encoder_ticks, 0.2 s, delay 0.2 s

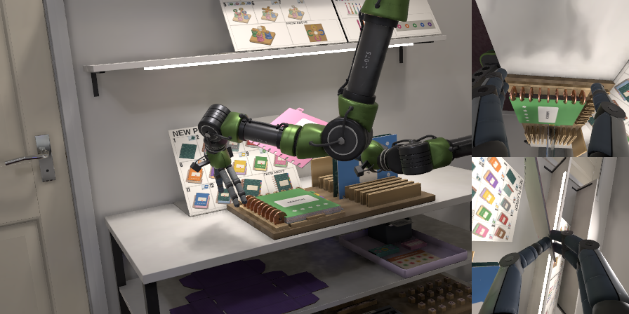R joints -76 -10 94 -81 -67 64, 374 156 1029, 80 43 42, -56 28 78, 0, tips 0 -6 144, 12 6 146, -12 7 147. L joints 39 10 93 34 -79 142, 494 446 892, -1 -21 -98, 100 -6 0, 126, tips 0 75 145, 12 -74 147, -12 -74 146. Torso joints 696. Base. Camera -796 1016 1295, 89 -41 -21, -43 -90 -8
1181,1936,3116,1121,1287,2780,0,0,-6,144,12,6,146,-12,7,147,2487,2158,3104,2438,1153,3669,126,0,75,145,12,-74,147,-12,-74,146,696,0,0,2048

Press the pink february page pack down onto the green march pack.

1125,2075,2835,1196,1220,3021,0,0,19,128,12,-15,134,-12,-18,132,2487,2157,3104,2438,1153,3670,126,0,75,145,12,-74,147,-12,-74,146,696,0,0,2048
